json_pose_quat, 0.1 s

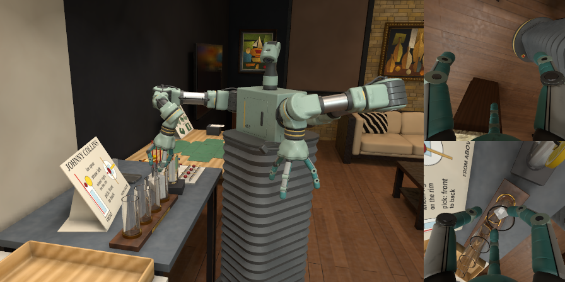R 490 -165 184, 20 -19 -96, -69 67 -27, 53, tips 0 -34 147, 30 17 147, -30 17 147. L 320 439 272, 0 0 -100, 0 -100 0, 142, tips 0 82 147, 71 -41 147, -71 -41 147. Base. Camera 1048 1115 670, -52 -81 -26, -84 54 1
{"right": {"position": [0.490, -0.165, 0.184], "rotation": [0.055, -0.385, 0.913, -0.125], "gripper": 0.053, "thumb": [0.000, -0.034, 0.147], "index": [0.030, 0.017, 0.147], "middle": [-0.030, 0.017, 0.147]}, "left": {"position": [0.320, 0.439, 0.272], "rotation": [0.001, 1.000, 0.000, -0.001], "gripper": 0.142, "thumb": [0.000, 0.082, 0.147], "index": [0.071, -0.041, 0.147], "middle": [-0.071, -0.041, 0.147]}, "base": [0.000, 0.000, 0.000]}

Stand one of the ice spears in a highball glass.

{"right": {"position": [0.489, -0.164, 0.194], "rotation": [0.039, -0.385, 0.918, -0.089], "gripper": 0.088, "thumb": [0.000, -0.054, 0.147], "index": [0.046, 0.027, 0.147], "middle": [-0.046, 0.027, 0.147]}}
